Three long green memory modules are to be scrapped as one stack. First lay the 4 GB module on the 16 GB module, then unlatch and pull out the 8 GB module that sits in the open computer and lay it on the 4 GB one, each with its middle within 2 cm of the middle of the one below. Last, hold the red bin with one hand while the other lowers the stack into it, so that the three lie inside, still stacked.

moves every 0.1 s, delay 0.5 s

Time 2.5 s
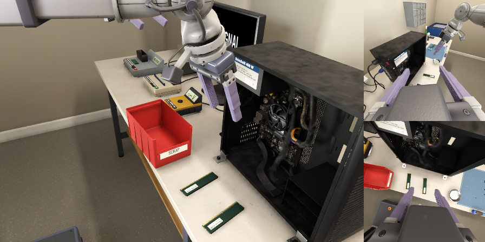C533 R525572371533591525560501420055e479514355 L480537423573535442440495421080e411514454

hold
hold
hold
L499499501
hold
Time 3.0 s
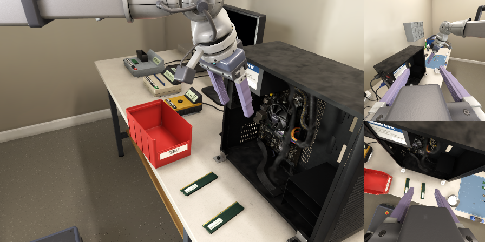C533 R527571372535590526561500420055e481514355 L477532420576527441439500421080e405514451

R499498501
hold
R499499500
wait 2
R499501501e499503499 L499501500e500503500
R499505501e499507500 L499505500e500507500
R499509501e499511500 L499509501e500511500
R500513500e500514499 L500513501e500514500
R500517500e500518499 L500517501e500518500
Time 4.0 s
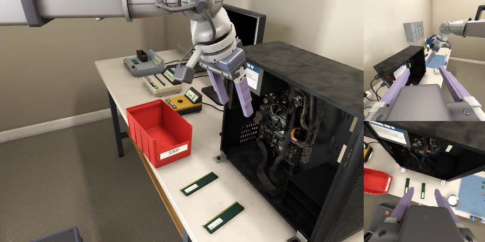C533 R527571372534590526561500420055e481514355 L477532421576527441439500421080e405514451

R500520500e500521500 L500520500e500521500
R499523500e501522501 L499523500e500522500
R499527501e502523502 L499527500e500523499
R499528501e503523502 L499527500e501523499
R500527500e502523501 L500526500499500499500e501523500
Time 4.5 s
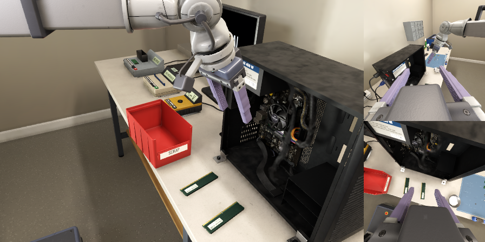C533 R527577372535590526561500421055e480520355 L477537421576527441439500421080e405520451

R500526500e501522500 L500525501e501522500
R500525500e500522500 L499524501e500522500
R499525500e500523500 L499524501e500523500
R499527500e500523500 L499525500e500523500
R499527500e501523500 L500525500e500523500
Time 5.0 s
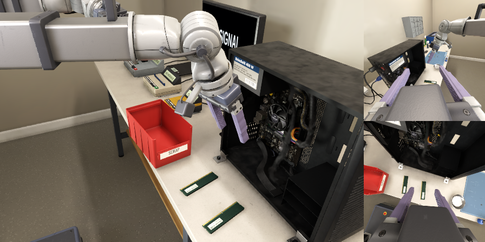C533 R527590372533591526561500421055e481533355 L477551420576529442439500421080e405533451

R500527501e501523500 L500525500e500523500
R500526500e500522500 L499525500e500522500
R500527500e500523500 L499525500e500523500
R499525500e499523499 L499523500e500523500
R499525501e499523500 L500523501e500523500
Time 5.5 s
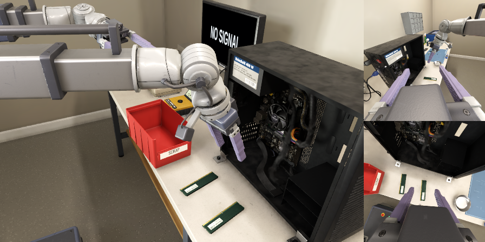C533 R527602372533591525561500420055e481545355 L477563421576529442439500421080e405545451

R499526500e500523500 L500524501e500523500
R500526500e501523500 L499524501e500523500
R500525500e501522500 L499524500e500522500
R500527500e501523500 L499526500e500523500
R499527500e500523500 L500525500e501523500
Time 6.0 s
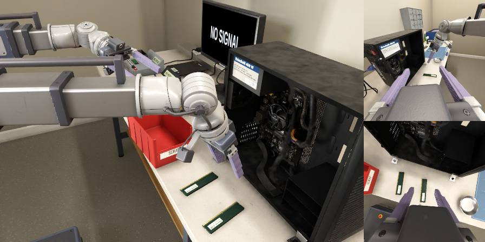C533 R527614372534591526561500420055e481557355 L477575421576528442439500421080e405557451

R499525501e500522500 L500523500e500522500
R499526501e500523500 L500524500e500523500
R500525500e500522500 L499524501e500522500
R500526500e501522500 L499525501e500522500
R500526500e501522500 L499525500e500522500
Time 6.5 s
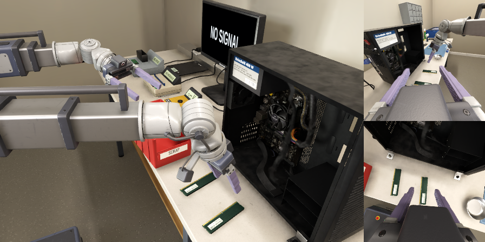C533 R527627372533591525561500420055e481570355 L477588421576529442439500421080e405570451

R499525501e500522500 L500524500e500522500
R499526500e500523500 L500524500e500523500
R500525500e500522500 L500523500e500522500
R500522500e499523499 L499520500e499523500
R500517500e497521498 L499516501e499521501
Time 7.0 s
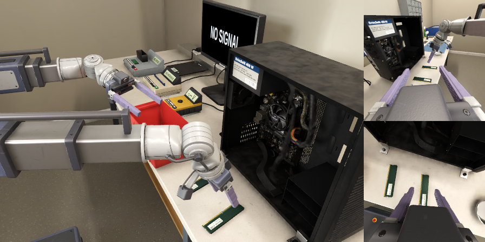C533 R527641372533591526561500420055e481582355 L477602421576529442439500421080e405582451

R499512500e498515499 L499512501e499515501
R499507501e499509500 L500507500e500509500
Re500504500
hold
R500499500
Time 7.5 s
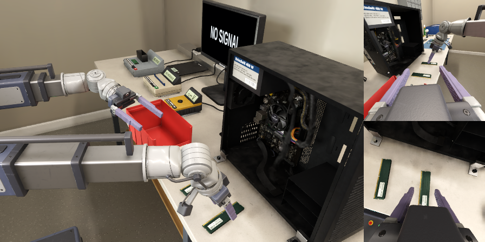C533 R527651372535590526561500420055e481595355 L477612421576527441439500421080e405595451

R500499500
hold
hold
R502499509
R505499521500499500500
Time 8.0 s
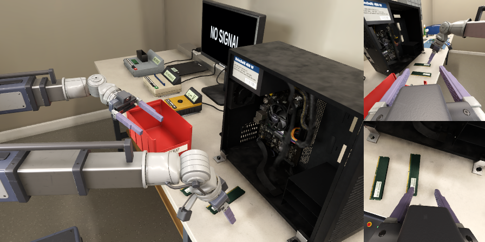C533 R527653372535590526561500420055e480597355 L477614421576527441439500421080e405597451

R508499534 L499500501
R510500543500499500500
R509503539498499502500
R506506527495499506500
R503507514494500508500
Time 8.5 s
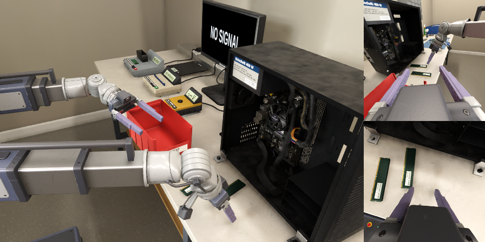C533 R528653376534590527561500421055e482597358 L477614421576527441439500421080e405597451

R500505505495500507500
R499502500497500504500
hold
hold
R501499505
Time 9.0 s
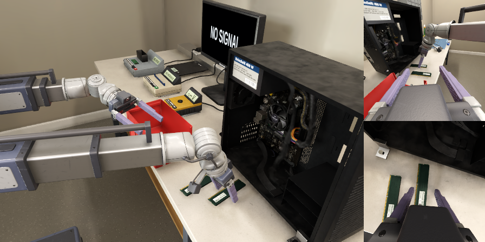C533 R532656392528594522562500422055e490597374 L477614421576527441439500421080e405597451

R503499508500500500460
R502499507500500500460
R501499503500500500460
R500498500500500500460
R500499500500500500460
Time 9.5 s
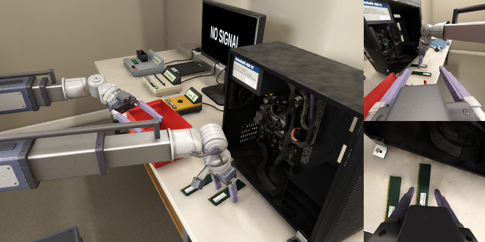C533 R532657393524595519562500422055e492597376 L477614421576527441439500421080e404597451

R499499500500500500466
hold
hold
hold
hold
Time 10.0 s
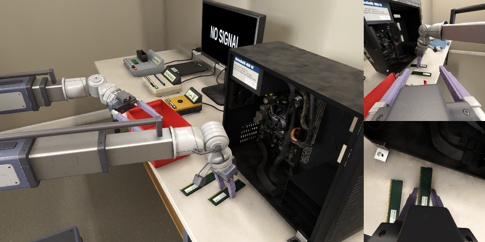C533 R533657394524595519562500421032e493597377 L477614421576527441439500421080e405597451

R500497500 L500498500
R500495500 L500495500
R500493500 L499493500
L499495500
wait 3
R495496502502500497500
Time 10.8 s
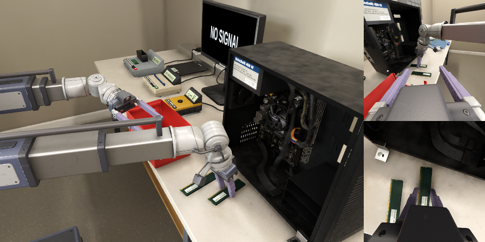C533 R533655394524595519562500422032e493596377 L477613421576527441439500421080e405596451

R490493504504500494500
R478492508505500493500
R468492513505501494500
R462495516
R462498516500501499500
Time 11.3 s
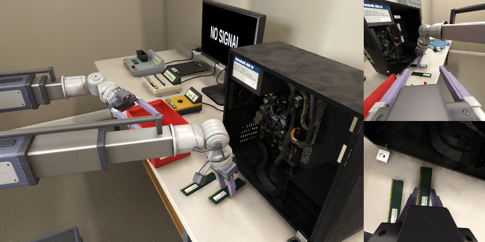C533 R533655395525595520562500422032e492595377 L477612421576527441439500421080e405595451

R472503513497501503500
R483506508495501507500
R493506504495500507500
R497504501496500505500
R499502500498500503500
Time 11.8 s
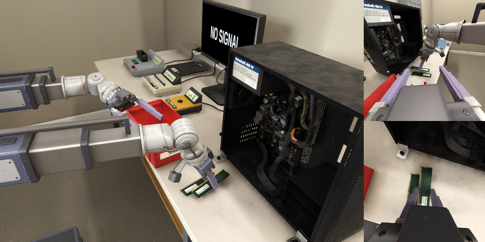C533 R517652401533591525561499421032e472595379 L477612421576527441439500421080e405595451

hold
hold
hold
R500499500500500500514
hold
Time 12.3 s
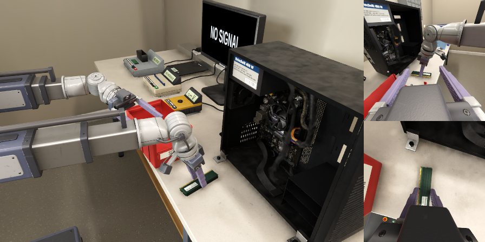C533 R512655403525595518560500420032e473595385 L477612421576527441439500421080e405595451

hold
R499499500
hold
hold
hold
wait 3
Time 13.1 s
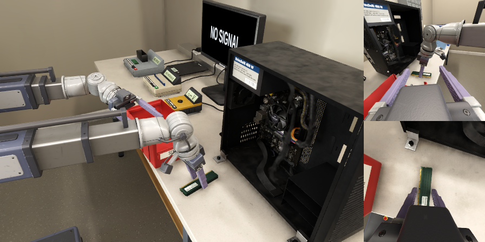C533 R512655403525595518560500420046e473595385 L477612421576527441439500421080e405595451

R500497500502500498500
R500494500504500494500
R501490500507501491500
R504485501510501488500
R511481502511502486500
R519479504510504485500
R526477505510505485500
R530474506510506485500
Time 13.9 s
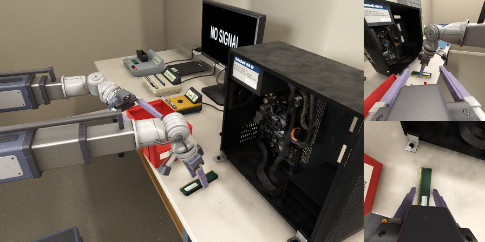C533 R513653403531592523560500420046e469595382 L477612421576527441439500421080e405595451

R531473506510506485500
R532471506509506485500
R532469505509506484500
R531468505509507484500
R531466504508507484500
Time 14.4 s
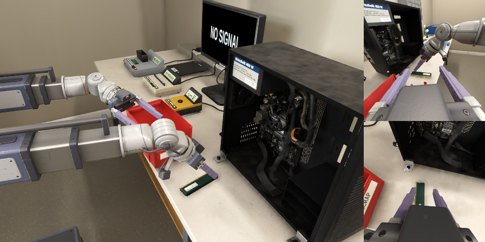C533 R525641406558573536553500415046e464595377 L477612421576527441439500421080e405595451

R531465505508506484500
R531463505508506483500
R530462504507506483500
R530462504507506483500
R529462504506506483500
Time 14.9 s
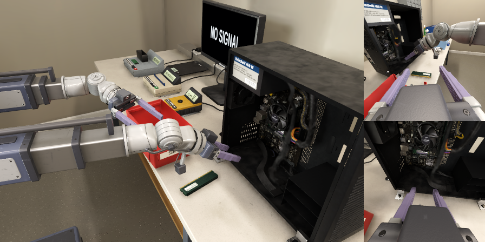C533 R540627408578550538544500410046e467595378 L477612421576527441439500421080e405595451

R526465504505506485500
R520472503504505488500
R512481502503503492500
R505490501
R500496500
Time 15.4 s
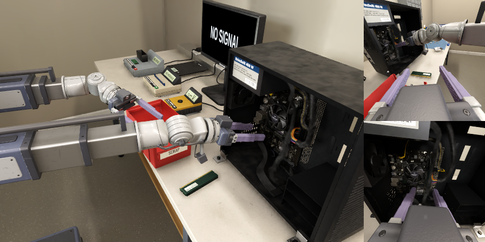C533 R556608410592521533534500406046e475595383 L477612421576527441439500421080e405595451

hold
hold
R506500495500500500490
R513501490500500501500
R520502486
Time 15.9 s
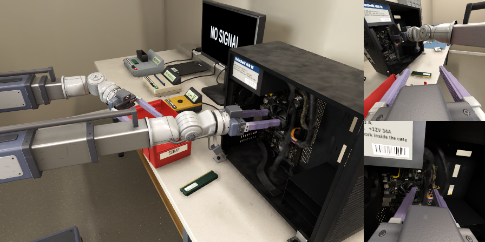C533 R562600410595508529529500404046e479595386 L477612421576527441439500421080e405595451

R522501486500500501500
R520501492
R517501499
R513500503499500500500
R511500504
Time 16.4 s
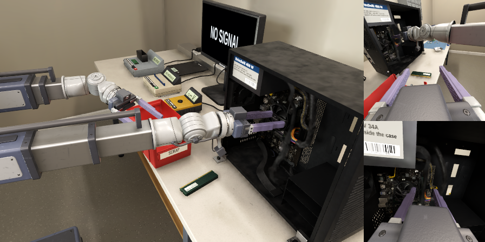C533 R568601406595509529529500404043e483595383 L477612421576527441439500421080e405595451

R506500504500500500500
R503499503
R499499505
R497499507
R497499509
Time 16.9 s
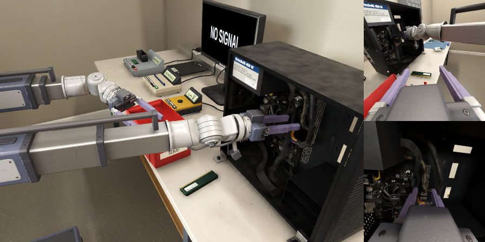C533 R576602406595510529529500404036e492595382 L477612421576527441439500421080e405595451

R498498511
R498497513
R496497514500500499500
R495497513
R495497511501500499500
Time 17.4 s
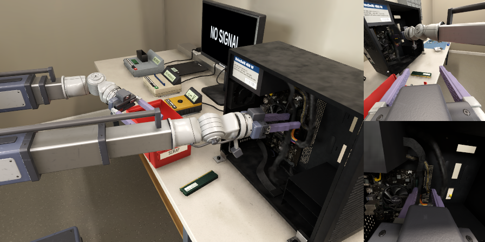C533 R576602409595510529529500404036e492595385 L477612421576527441439500421080e405595451

R496497506
R498498501
R499499497500502500500
R499498495500504500500
R499498494500505499500
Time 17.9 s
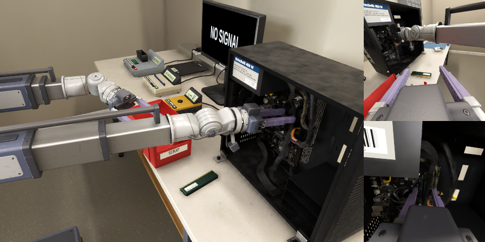C533 R575601415595509529529500404035e491595390 L477612421576527441439500421080e405595451

R499498494500505499500
R499498493500505499500
R500497493500506499500
R501492492501505497500
R503487492502502495500
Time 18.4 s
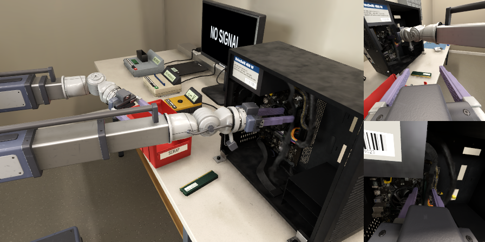C533 R574601413596508525525500403036e490595390 L477612421576527441439500421080e405595451

R504486494501500494500
R503489496501500495500
R502491499501500496500
R501491499501500497500
R504492500501500497500
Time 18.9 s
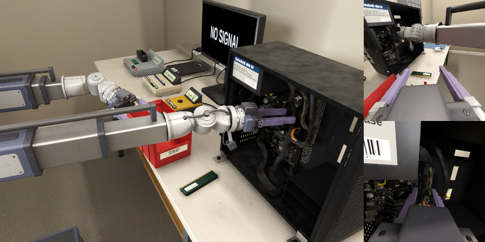C533 R574598410598504519519500402036e489595391 L477612421576527441439500421080e405595451

R508492501500500497500
R511494502500500498500
R512496503
R511498503
R509498502
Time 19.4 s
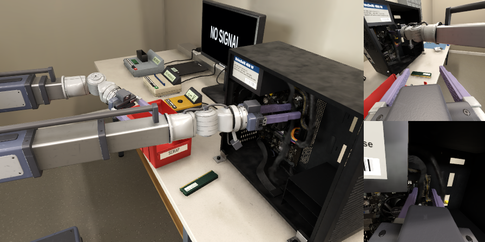C533 R576594409598497519519500402036e491595390 L477612421576527441439500421080e405595451

R506499501
R502499501500500500500
hold
R499498500
hold
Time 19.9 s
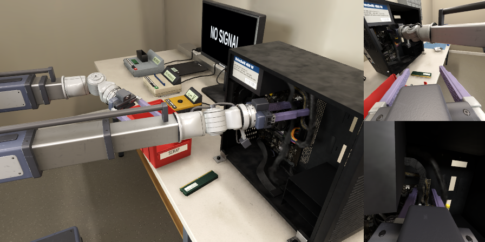C533 R582593410598495519519500402036e497595391 L477612421576527441439500421080e405595451

hold
hold
R502499501
R505499502
R505499502
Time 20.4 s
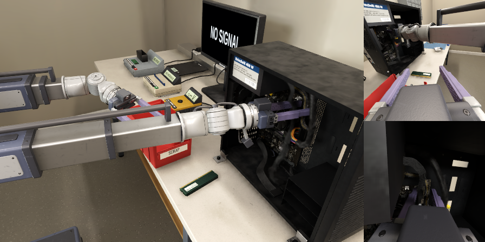C533 R583593410598495519519500402036e498595391 L477612421576527441439500421080e405595451

R503498502
R504497502500500499500
R504495502501500498500
R504494502501500498500
R504495502501500498500
R504495502500500498500
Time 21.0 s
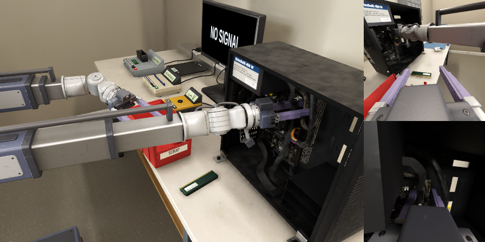C533 R584593410598495519519500402035e499595391 L476612421576527441439500421080e405595451

R504496502500501498500
R503497501
hold
R498498500
R493498499
